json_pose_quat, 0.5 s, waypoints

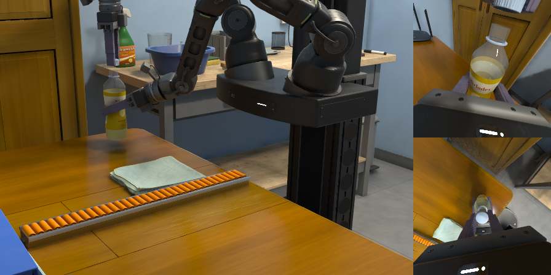R 489 -260 262, 0 0 -100, -67 -74 0, 31. L 500 -274 113, 57 -72 -39, -78 -62 0, 55. Camera 1151 1151 506, -55 -78 -30, -82 58 0
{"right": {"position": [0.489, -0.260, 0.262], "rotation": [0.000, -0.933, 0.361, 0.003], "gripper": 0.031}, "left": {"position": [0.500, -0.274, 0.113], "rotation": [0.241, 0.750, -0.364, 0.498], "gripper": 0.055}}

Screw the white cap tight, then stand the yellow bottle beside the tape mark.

{"right": {"position": [0.490, -0.262, 0.252], "gripper": 0.000}, "left": {"rotation": [0.241, 0.749, -0.364, 0.499], "gripper": 0.050}}
